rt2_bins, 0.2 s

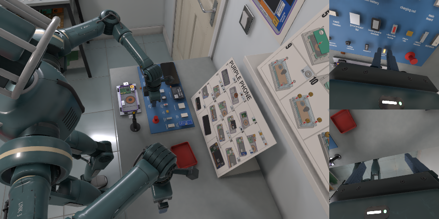R 358 -320 281, 0 0 -100, 0 -100 0, 110. L 442 163 32, 0 0 -100, -1 -100 0, 16. Base. Camera 302 -531 1004, 16 55 -82, 97 -22 4

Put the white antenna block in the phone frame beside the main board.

0 128 128 128 128 128 128 0 128 128 123 128 128 128 218 128 128 128
